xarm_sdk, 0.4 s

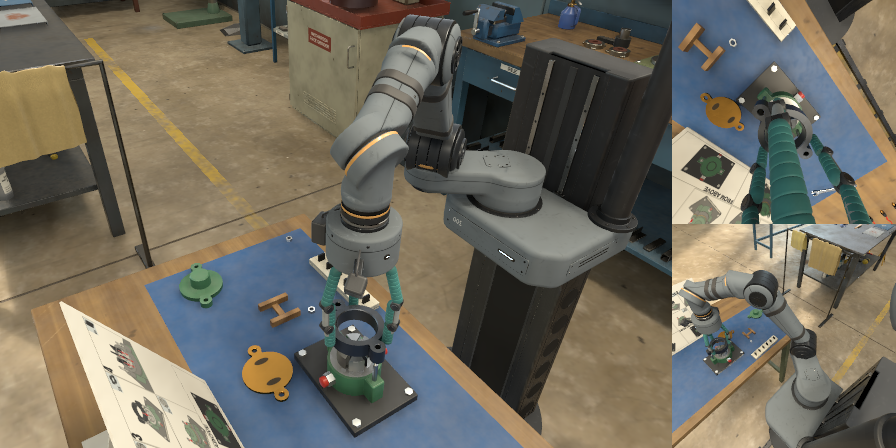R 519 124 987, 1 0 -100, -100 -2 -1, 83. Base. Camera 863 566 1580, -46 -67 -59, -83 55 2
arm.set_servo_cartesian([519.4, 124.4, 987.4, -179.6, 0.1, -88.9])
arm.set_gripper_position(549)
base.move(0.0, 0.0, 0.0)

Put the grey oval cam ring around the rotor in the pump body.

arm.set_servo_cartesian([519.8, 124.6, 979.0, -179.6, 0.2, -88.8])
arm.set_gripper_position(457)
base.move(0.0, 0.2, 0.0)
